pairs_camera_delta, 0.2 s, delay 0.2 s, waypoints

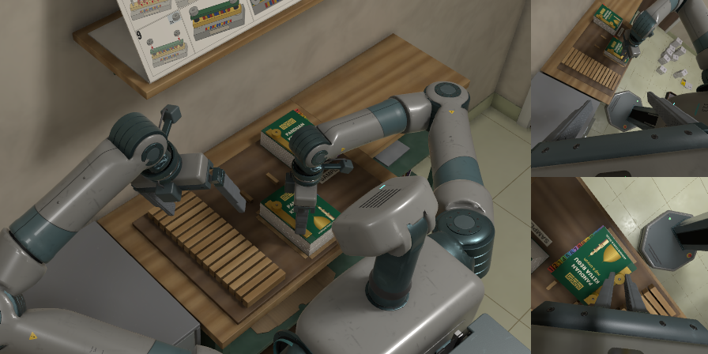R 82 110 1831, -4 67 74, -6 74 -67, 22. L -110 52 1421, 33 42 85, 94 -6 -33, 128. Base. Camera 1512, 5 -67 -74

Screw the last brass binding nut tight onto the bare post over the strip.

R: position x=+0 y=+0 z=+0 rotation rx=-0.7 ry=+15.6 rz=+17.7 grip=-22 | L: position x=+0 y=+0 z=+0 rotation rx=-0.2 ry=-0.2 rz=-0.2 | base forward=+0 left=+0 turn_left=+0.0
